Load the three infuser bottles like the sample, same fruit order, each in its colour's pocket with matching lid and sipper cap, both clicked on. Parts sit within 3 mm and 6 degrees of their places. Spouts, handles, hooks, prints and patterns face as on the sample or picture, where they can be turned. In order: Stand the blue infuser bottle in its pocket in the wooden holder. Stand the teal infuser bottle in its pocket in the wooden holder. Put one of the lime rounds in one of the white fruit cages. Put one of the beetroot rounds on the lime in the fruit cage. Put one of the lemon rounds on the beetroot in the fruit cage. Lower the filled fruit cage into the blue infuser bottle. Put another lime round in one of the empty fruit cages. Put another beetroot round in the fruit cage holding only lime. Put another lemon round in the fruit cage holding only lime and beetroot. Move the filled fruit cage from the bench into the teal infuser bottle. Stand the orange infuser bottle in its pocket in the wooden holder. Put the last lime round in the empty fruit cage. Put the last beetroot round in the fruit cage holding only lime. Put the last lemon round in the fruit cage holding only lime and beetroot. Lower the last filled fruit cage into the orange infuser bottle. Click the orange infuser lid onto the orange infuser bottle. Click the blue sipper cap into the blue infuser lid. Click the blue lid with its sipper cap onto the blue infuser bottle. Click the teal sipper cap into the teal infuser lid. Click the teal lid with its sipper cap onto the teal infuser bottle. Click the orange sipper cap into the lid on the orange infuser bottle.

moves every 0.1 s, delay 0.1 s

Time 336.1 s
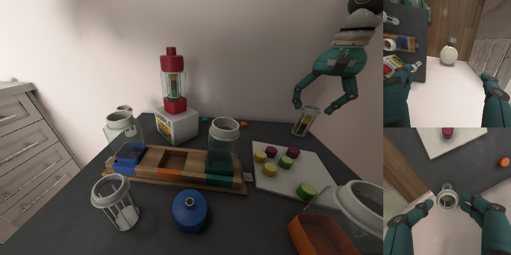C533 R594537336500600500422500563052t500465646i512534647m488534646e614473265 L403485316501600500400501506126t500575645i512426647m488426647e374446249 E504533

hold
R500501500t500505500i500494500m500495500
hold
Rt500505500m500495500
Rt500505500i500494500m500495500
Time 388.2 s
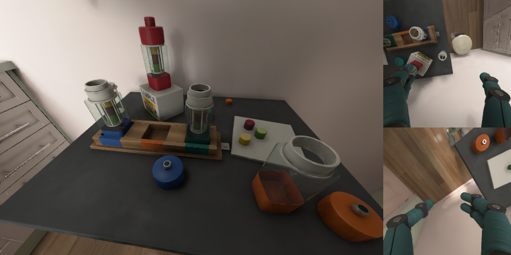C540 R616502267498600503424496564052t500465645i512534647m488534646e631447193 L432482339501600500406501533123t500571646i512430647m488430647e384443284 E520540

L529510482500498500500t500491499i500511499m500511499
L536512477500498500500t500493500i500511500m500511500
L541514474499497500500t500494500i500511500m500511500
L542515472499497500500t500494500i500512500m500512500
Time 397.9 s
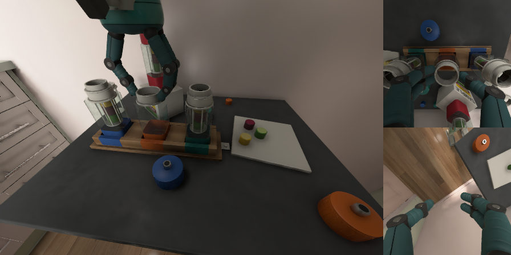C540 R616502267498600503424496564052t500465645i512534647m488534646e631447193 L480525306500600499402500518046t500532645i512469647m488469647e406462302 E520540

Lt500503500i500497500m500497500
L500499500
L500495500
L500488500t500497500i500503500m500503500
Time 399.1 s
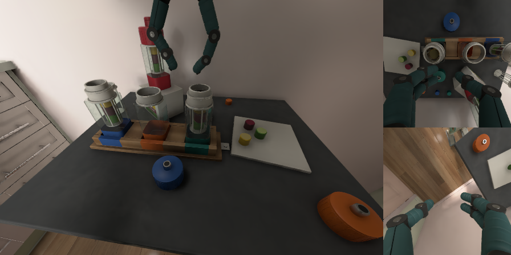C540 R616503267498600503424496564052t500465645i512534647m488534646e631447193 L501516313499600498401500517030t500523644i512476646m488476646e426459308 E520540

L550519501t500498500i500501500m500501500
L550520498t500503501i500499501e549509497
L550520494m500496501e548509494
L548521491e547511491
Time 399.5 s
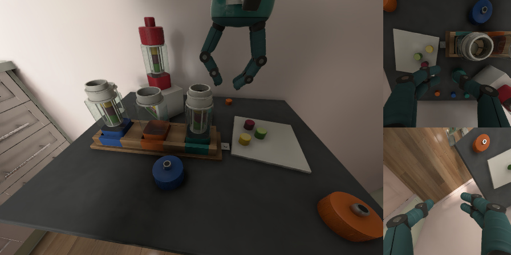C540 R616502267498600503424496564052t500465645i512534647m488534646e631447193 L523525314499600498401500517025t500520644i512478646m488478646e448464309 E520540

L542528489500499499500e541516489
L535532489
L524532491
L514527494
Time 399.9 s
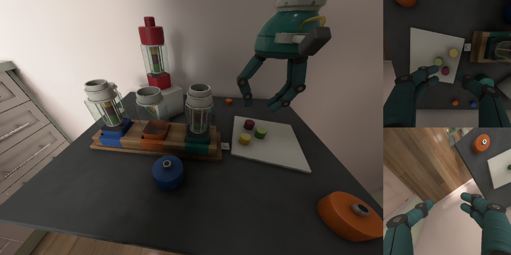C540 R616502267498600503424496564052t500465645i512534647m488534646e630447193 L541536310500600498401500516031t500525645i512476647m488477646e467470304 E520540

L506519498
L502511499
L500506501
hold
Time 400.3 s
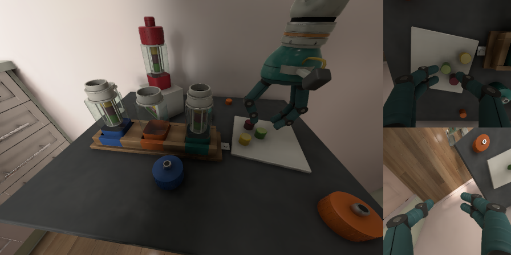C540 R616502267498600503424496564052t500465645i512534647m488534646e631447193 L545545308500600498401500516032t500525645i512476647m488477646e471476302 E520540

L500500500
hold
hold
L500504500
L501508500
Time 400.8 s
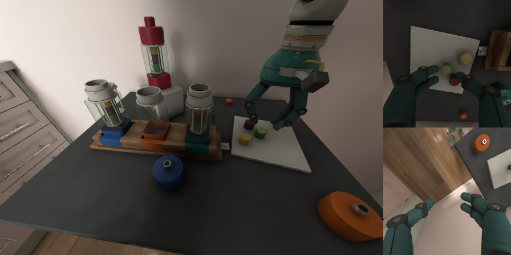C540 R616502267498600503424496564052t500465645i512534647m488534646e631447193 L545546308500600498401500516032t500525645i512476647m488477646e471476302 E520540

L501513500
L501515500t500496500i500505500m500503500
L500513500t500495500i500506500m500504500
L500508500
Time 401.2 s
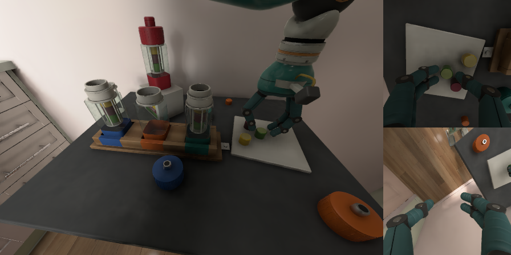C540 R616502267498600503424496564052t500465645i512534647m488534646e631447193 L545551308500600498401500516029t500523645i512478647m488478646e472479301 E520540

Lt500495500i500506499m500504500
L500501500t500495500i500506499m500504500
Lt500495500i500505500m500504500
Lt500501500i500499500m500504500
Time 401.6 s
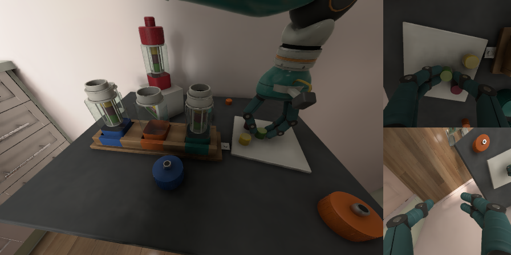C540 R616502267498600503424496564052t500465645i512534647m488534646e631447193 L545553308500600498401500516019t500519646i512483647m488482646e472480300 E520540

Lt500497499i500502499m500501500
Lt500494498i500505498m500503499
Lt500495498i500503499m500501499
Lt500495498i500504499m500502499
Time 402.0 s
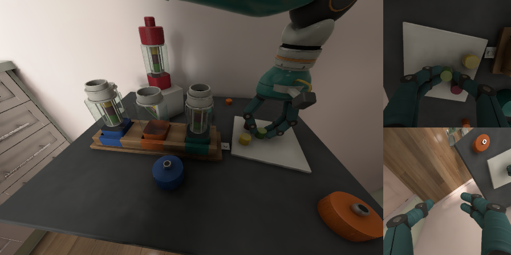C540 R616502267498600503424496564052t500465645i512534647m488534646e631447193 L545553308500600498401500516018t500518646i512483647m488482647e472480300 E520540

hold
L500495500t500496499m500503499
L499487500
L499475500
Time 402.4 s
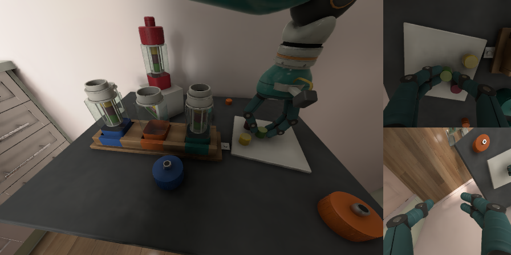C540 R616502267498600503424496564052t500465645i512534647m488534646e631447193 L545551308500600498401500516018t500518645i512483647m488482646e472480300 E520540

L498464500e496478505
L497455499e496472506
L497449499
L496449498
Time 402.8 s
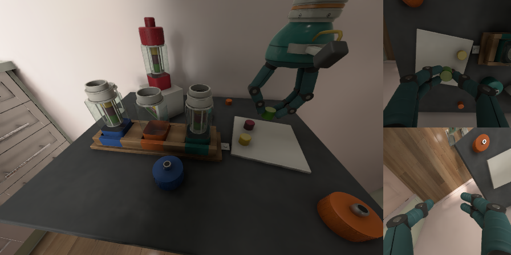C540 R616502267498600503424496564052t500465645i512534647m488534646e631447192 L544534308500600499401501516018t500518646i512483647m488482646e470471303 E520540

L492449498
L479457497
L466467496
L455482496e457489511
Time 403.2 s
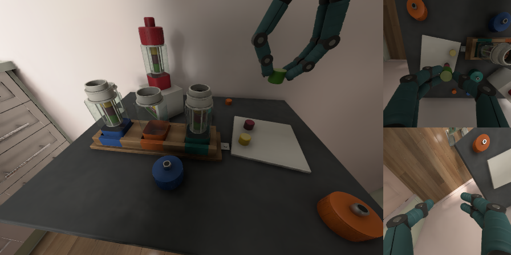C540 R616502267497600503424496564052t500465645i512534647m488534646e630447193 L538514307501600499401501516018t500518646i512483647m488482646e465460305 E520540

L449496497t500495498e451495509
L447503499t500494498i500505498m500504499
L447504501
L448505503
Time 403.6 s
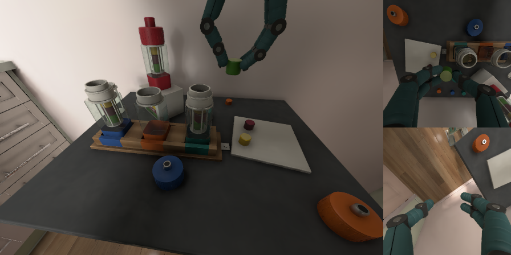C540 R616502267497600503424496564052t500465645i512534647m488534646e631447192 L516512306501600499401501516018t500518645i512484646m488482646e444458309 E520540

L448504506
L448504509
L449504511
L450504514
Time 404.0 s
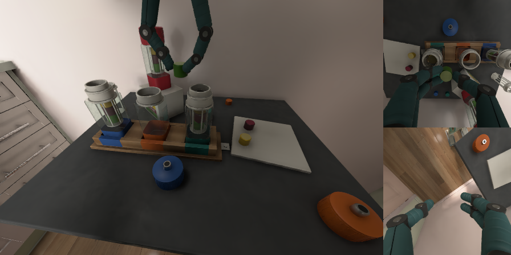C540 R616502267497600503424496564052t500465645i512534647m488534646e631447192 L493514309501600499401501516017t500518645i512484646m488482646e421459307 E520540

L450504517e456493482
L451504520
L453504523500500501500
L454504526
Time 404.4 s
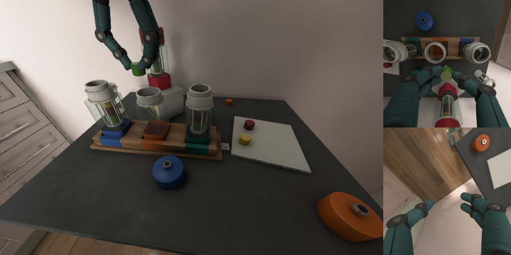C540 R616502267497600503424496564052t500465645i512534647m488534646e631447192 L471515316500600499401501516017t500518645i512484646m488482646e401457299 E520540

L455504527
L456504530
L459504531
L461508532
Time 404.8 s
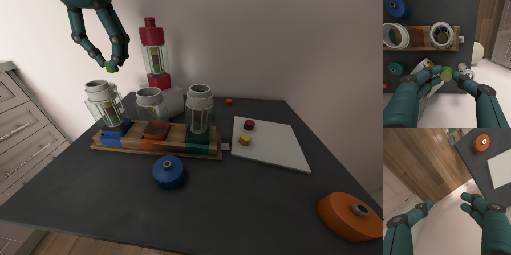C540 R616503267497600503424496564052t500465645i512534647m488534646e631447193 L452517329500600498401500516017t500518645i512484646m488482646e389455291 E520540

L465513530
L476517522
L486519514e499505500
L494516506e501502501
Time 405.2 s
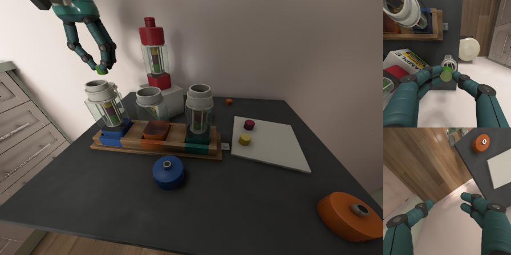C540 R616503267498600503424496564052t500465645i512534647m488534646e631447192 L439523339500600498401500516017t500518645i512484646m488483646e386457288 E520540

L498510502
L500503501
hold
hold
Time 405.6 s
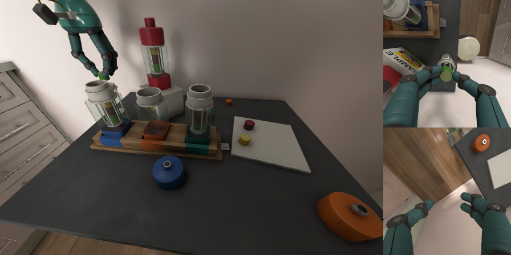C540 R616503267498600503424496564052t500465645i512534647m488534646e631447193 L438527341500600499401500516017t500518645i512484646m488483646e386458288 E520540

hold
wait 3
L500503499
L501505499
L501507499
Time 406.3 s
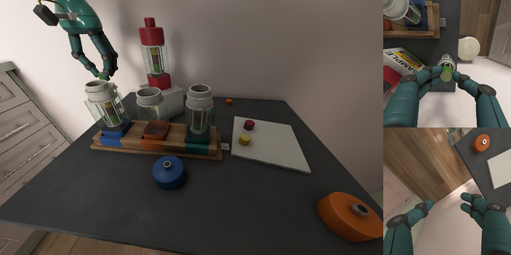C540 R616503267498600503424496564052t500465645i512534647m488534646e631447193 L438528340500600499401500516017t500518645i512484646m488483646e386458288 E520540

L500508499
L500508500
L500506500t500496499i500503499m500503499
Lt500499500i500501500m500501500
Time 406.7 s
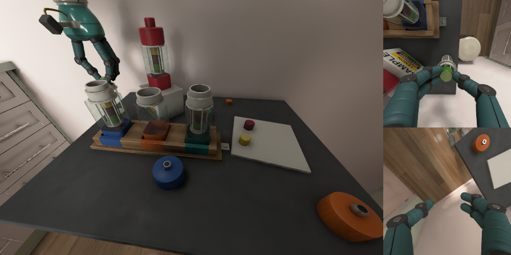C540 R616503267498600503424496564052t500465645i512534647m488534646e631447193 L438531340500600499401500516017t500518645i512484646m488483646e386459289 E520540

L500500500t500501500i500499500m500499500
Lt500502500i500498500m500498500
Lt500503500i500496500m500496500
Lt500504500i500495500m500495500
Lt500505500i500494500m500495500
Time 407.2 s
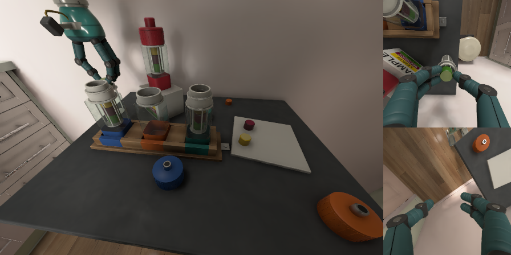C540 R616503267498600503424496564052t500465645i512534647m488534646e631447193 L438531340500600499401500516022t500520646i512482646m488481646e386460289 E520540

Li500496500m500497500
hold
hold
L500496500
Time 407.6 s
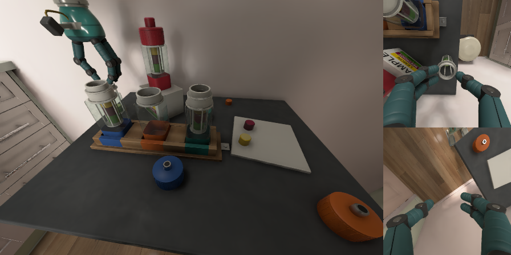C540 R616503267498600503424496564052t500465645i512534647m488534646e631447193 L438531340500600499401500516031t500525646i512476647m488476646e386460289 E520540

L500490499
L507482493
L517477486500501500500
L528480478
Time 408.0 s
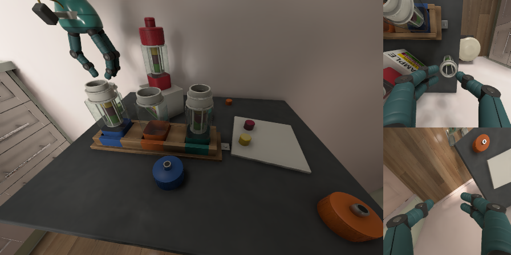C540 R616503267498600503424496564052t500465645i512534647m488534646e631447192 L440526338500600499401500516032t500525646i512476647m488476646e386458288 E520540

L537486472500502500500
L543491469
L544494471499502500500
L546495474499502499500e525502518
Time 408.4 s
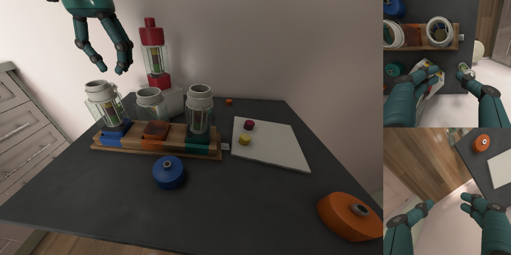C540 R616503267498600503424496564052t500465645i512534647m488534646e631447193 L456520326499600499402500519032t500525646i512476647m488476646e389457291 E520540

L548495476500502499500e530502520
L550494478500502500500e536504521
L551494481499502500500e541504520
L551494486500502500500
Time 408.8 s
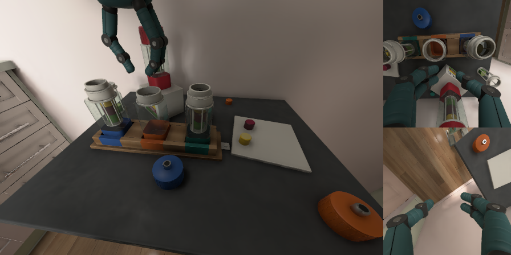C540 R616502267498600503424496564052t500465645i512534647m488534646e631447193 L478517316500600499402500522032t500525646i512476647m488476646e402458300 E520540

L552495488500502500500
L553495491500502500500
L553495495500502499500
L553495499500503499500
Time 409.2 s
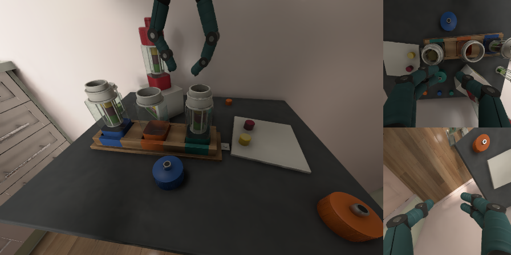C540 R616503267498600503424496564052t500465645i512534647m488534646e631447193 L501515312499600499403500525032t500525646i512476647m488476646e424460307 E520540

L553495501
L552502504500502500500
L550512506500502500500e549503496
L543526507501502499500
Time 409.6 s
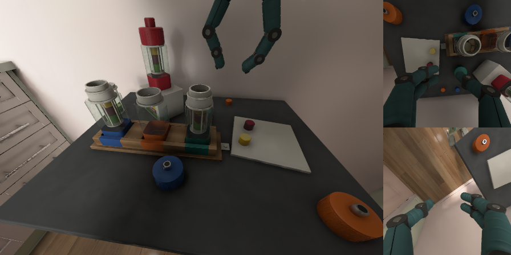C540 R616503267498600503424496564052t500465645i512534647m488534646e630447193 L523515313499600498404500528032t500525646i512476647m488476646e447461309 E520540

L533538507501502499500
L523545506501503499500
L518548505
L513542505500502499500
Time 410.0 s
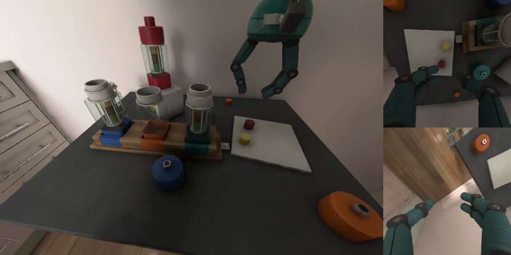C540 R616502267498600503424496564052t500465645i512534647m488534646e631447193 L537532315499600498405500531032t500525646i512476647m488476646e462467306 E520540

L510532504
L506522502
L503514501501500500500
L501507500
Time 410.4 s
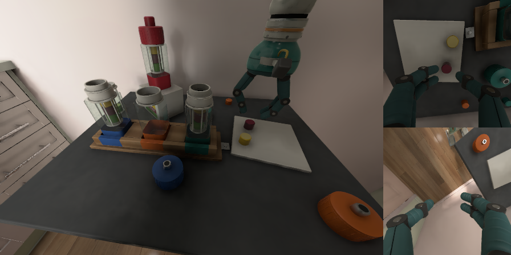C540 R616502267498600503424496564052t500465645i512534647m488534646e631447193 L541544317500600498405501533032t500525646i512476647m488476646e468476303 E520540

hold
hold
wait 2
L500504501
L500508501
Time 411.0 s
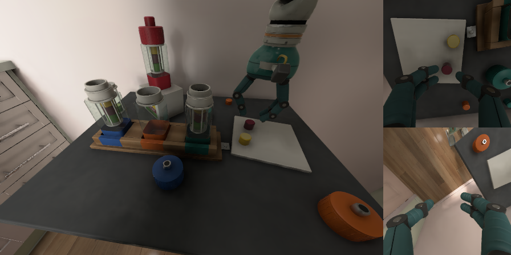C540 R616502267498600503424496564052t500465645i512534647m488534646e631447193 L541545317500600499405500533032t500525646i512476647m488476646e469477303 E520540

L500513501
L500515501t500495500i500504500m500504500
L500513500t500494500i500505500m500505500
L500508500i500505500e501501499
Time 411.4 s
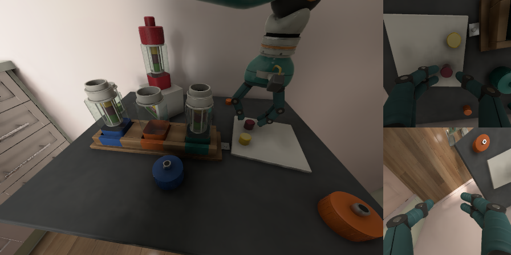C540 R616502267498600503424496564052t500465645i512534647m488534646e631447193 L541550317500600499405500533031t500524646i512477647m488477646e469479302 E520540

L500503500t500494500i500505500m500505500
Lt500494500i500505500m500505500
Lt500497500i500505500m500505500
Lt500498499i500502500m500501500
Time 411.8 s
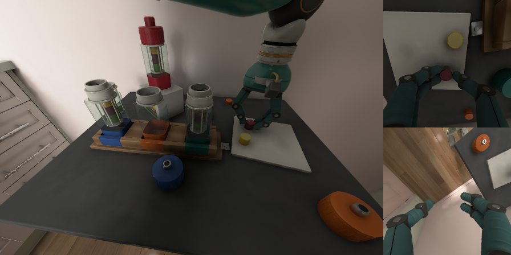C540 R616502267498600503424496564052t500465645i512534647m488534646e631447193 L541552317500600499405500533019t500518646i512482647m488482647e469480302 E520540

Lt500494497i500504498m500503498
Lt500493497m500503498
Lt500492497i500505498m500505498
Lt500493498
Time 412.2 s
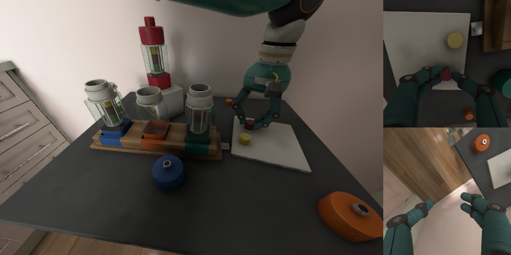C540 R616502267498600503424496564052t500465645i512534647m488534646e631447193 L541553317500600499405500533018t500517645i512482647m488482646e469480302 E520540

L500499500
L498494500
L496486499
L494474498
L491462497
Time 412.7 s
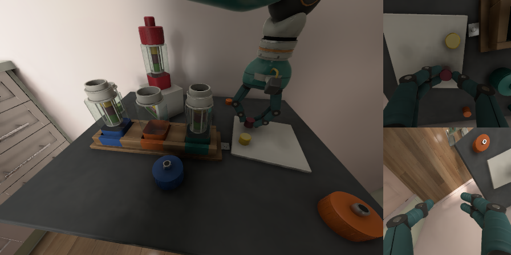C540 R616502267498600503424496564052t500465645i512534647m488534646e631447193 L540550317500600499405500533017t500517646i512482647m488482646e468478302 E520540

L488452497
L486449496e483471508
L484448496e482469507
L480450495
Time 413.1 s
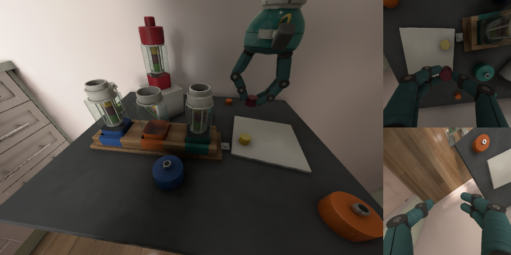C540 R616502267498600503424496564052t500465645i512534647m488534646e631447192 L535530316500600499405500533017t500517646i512482647m488482646e461468306 E520540

L469461494
L457473493
L449489494
L446500497
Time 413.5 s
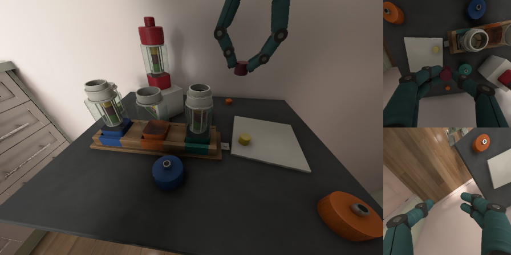C540 R616502267497600503424496564052t500465645i512534647m488534646e630447193 L522513313500600499406500533017t500517646i512482647m488482646e447459309 E520540

L445506500
L445507503e446499493
L445508506e446497489
L446508510
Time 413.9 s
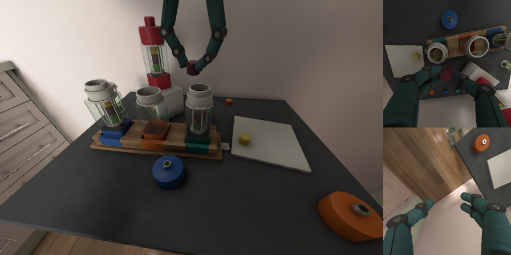C540 R616502267497600503424496564052t500465645i512534647m488534646e631447192 L498514313500600499406500533017t500517646i512482647m488482646e423459307 E520540

L447508513
L447507516
L449507520
L450507523
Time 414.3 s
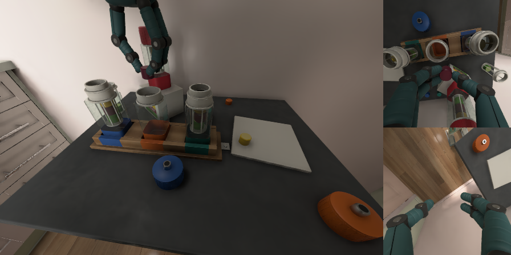C540 R616502267497600503424496564052t500465645i512534647m488534646e631447192 L475518318500600499405500533017t500517646i512482647m488482646e402458300 E520540

L452507526
L454507529
L456508531
L459508531e488498490
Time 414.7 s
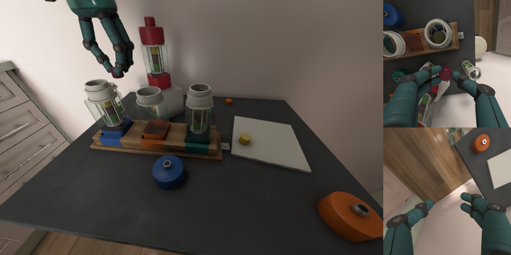C540 R616502267497600503424496564052t500465645i512534647m488534646e631447193 L453521329500600499406501533017t500517646i512482647m488482646e389457291 E520540

L467509526500500501500e494498495
L477509520
L488510511
L496508504
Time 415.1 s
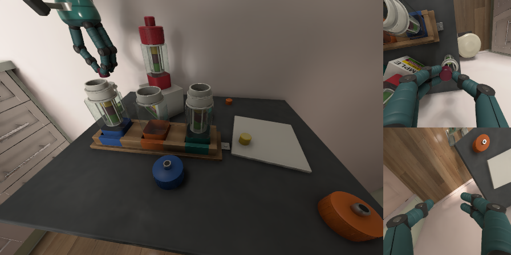C540 R616502267498600503424496564052t500465645i512534647m488534646e631447193 L439525340500600498406500533017t500517646i512482647m488482646e386457289 E520540

L500506500
hold
hold
hold
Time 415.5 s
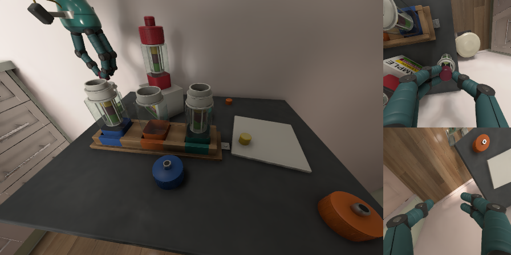C540 R616502267498600503424496564052t500465645i512534647m488534646e631447193 L438527341499600499406500533017t500517646i512482647m488482646e386458289 E520540

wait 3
L500502500
L500504500
L500507500
L500508500
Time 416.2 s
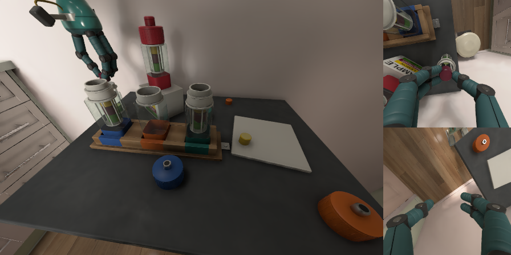C540 R616502267498600503424496564052t500465645i512534647m488534646e631447193 L438528341499600499406500533017t500517646i512482647m488482646e386458289 E520540

L500508500
L500506500t500495499i500505499m500504500
Lt500498500i500502500m500501500
L499500500t500501500i500499500m500499500
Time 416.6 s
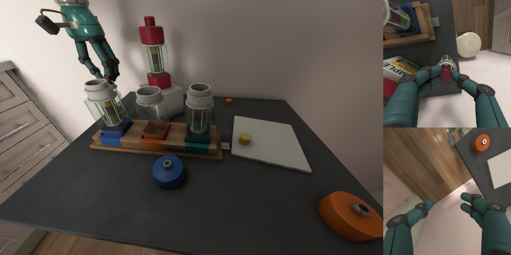C540 R616502267498600503424496564052t500465645i512534647m488534646e631447193 L438531341500600499406500533018t500517646i512482647m488482647e386460289 E520540

Lt500502500i500498500m500498500
L500499500t500503499i500496499m500497499
Lt500504500i500495500m500495500
Lt500506500m500495500
